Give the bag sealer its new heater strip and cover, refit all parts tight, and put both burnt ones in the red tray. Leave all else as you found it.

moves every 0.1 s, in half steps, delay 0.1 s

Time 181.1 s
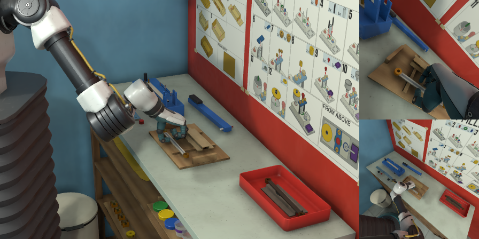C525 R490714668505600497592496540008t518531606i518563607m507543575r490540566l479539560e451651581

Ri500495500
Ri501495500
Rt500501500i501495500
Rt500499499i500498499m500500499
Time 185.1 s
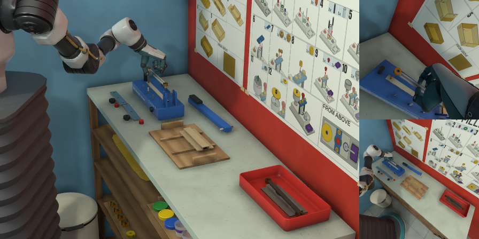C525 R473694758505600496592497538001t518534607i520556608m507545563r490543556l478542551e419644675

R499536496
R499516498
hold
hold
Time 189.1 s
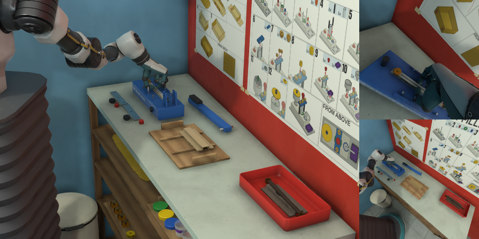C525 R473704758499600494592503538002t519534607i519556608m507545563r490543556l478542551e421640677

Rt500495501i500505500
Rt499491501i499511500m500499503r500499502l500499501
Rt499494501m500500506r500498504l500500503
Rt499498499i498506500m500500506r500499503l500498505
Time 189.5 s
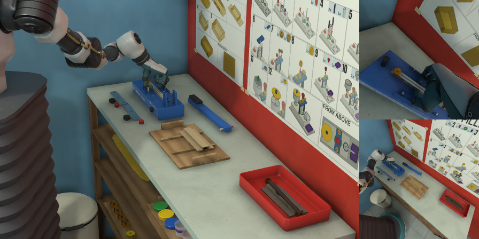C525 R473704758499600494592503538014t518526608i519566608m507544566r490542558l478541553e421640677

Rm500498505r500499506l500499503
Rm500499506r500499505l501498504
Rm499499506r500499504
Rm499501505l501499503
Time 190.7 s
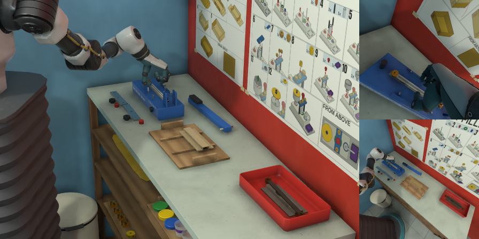C525 R473697758499600495592503538021t517523607i517572608m506545577r490540566l479539559e421642676

R510446472
R521460447m500499499
R530480423501500497500
R537494402
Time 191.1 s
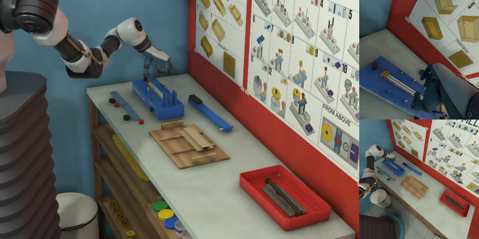C525 R477690750500600496592502538020t517522607i517572608m506544574r490540566l479539559e423650668

R546496388503500497500
R550496381
R549498379502500499500
R548496381502500499500
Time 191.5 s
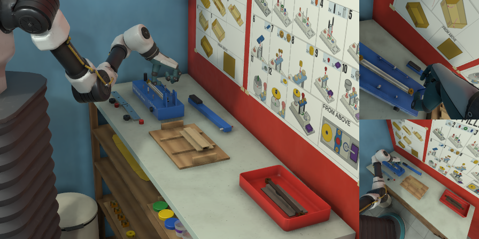C525 R486691728501600497592500538020t517522607i517572608m506544574r490540566l479539559e432661648

R548496383
R546496388502498499500
R545500393502498499500
R541512398
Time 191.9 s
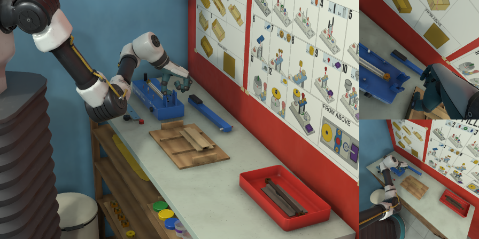C525 R495691707502600499592499539020t517522607i517572608m506544574r490540566l479539559e446662623

R540526403501500497500
R539538401
R541546398502500499500
R540546403502500499500
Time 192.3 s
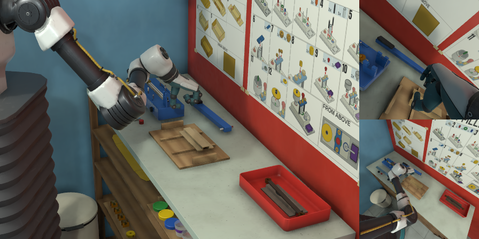C525 R503697689503600500592497539020t517522607i517572608m506544574r490540566l479539559e460651600

R534542416504500499500
R525538439
R514536464
R506524485
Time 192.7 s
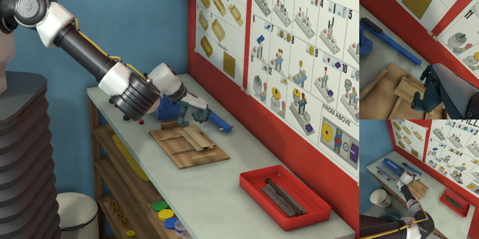C525 R508705676503600502592496539020t516522607i517572608m506544574r490540566l479539559e466640588

hold
hold
hold
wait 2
R497498503
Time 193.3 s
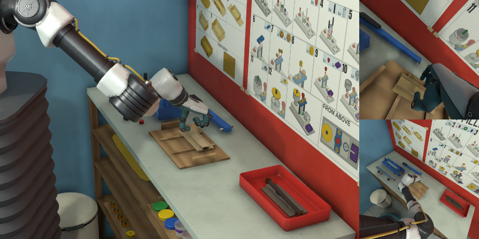C525 R509707675503600502592496539020t516522607i517572608m506544574r490540566l479539559e465641587

R497498505
hold
hold
hold
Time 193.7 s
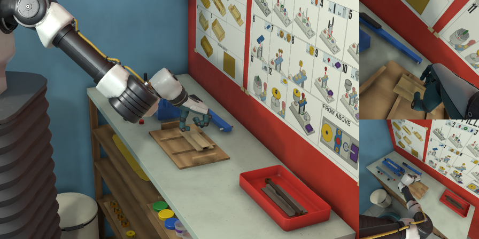C525 R508707676503600502592496539020t516522607i517572608m506544574r490540566l479539559e465642588

R495510497
R492522496
R492532496
R496530499500498500500
R498520501
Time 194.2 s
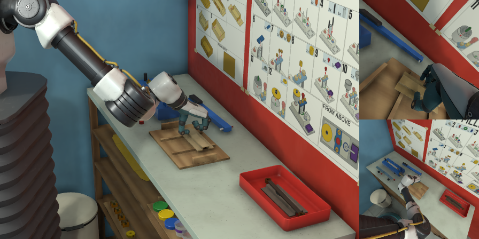C525 R508712675503600502592496539020t516522607i517572608m506544574r490540566l479539559e461646588

hold
R498500501
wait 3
Rt501504500i501495500
hold
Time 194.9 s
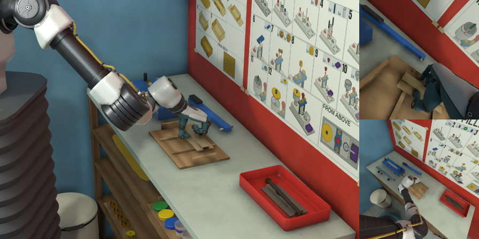C525 R508714675503600502592496540020t516523606i517572608m506544574r490540566l479539559e460647588

Rt501504500i501495500
Ri500495500
Ri500495500
Rt500502500i500497500
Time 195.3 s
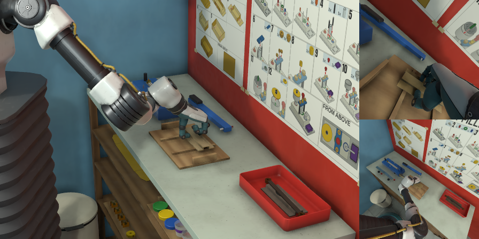C525 R508714675503600502592496540012t517527606i517565608m506544574r490540566l479539559e460647588

Rt500503500i500501499
Rt500501500i501498499
Rt500504498i501493497m500500497r500500498l500501498
Rt501506497i502489496r500500497l500500497
Rt501507497m500500497l501500497
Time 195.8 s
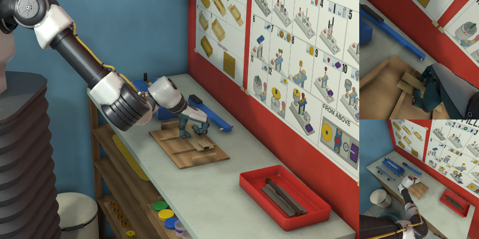C525 R508714675503600502592496540010t517529606i518564607m506544573r490540565l479539558e460647588

Rt501509497i502490496m500500497r500500497l501501497
Rm500500497r500500497l501501498
Rm500500497l500500498
Rm500500497r500500497l500500498
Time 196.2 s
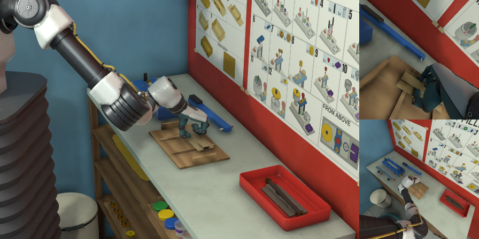C525 R508714675503600502592496540009t518529606i519564608m506544569r491540561l480540555e460647588

hold
R499492503m500500497r499501497l500501498
R499478503
R496466508
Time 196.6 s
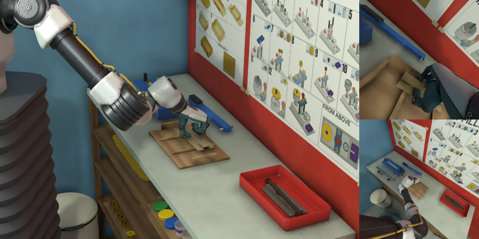C525 R508713675503600502592496540009t518529607i519564608m506544565r490540558l479540552e461646588

R492458515m500501498r500501499l500501499
R485450530
R477442547
R471430566r500501499
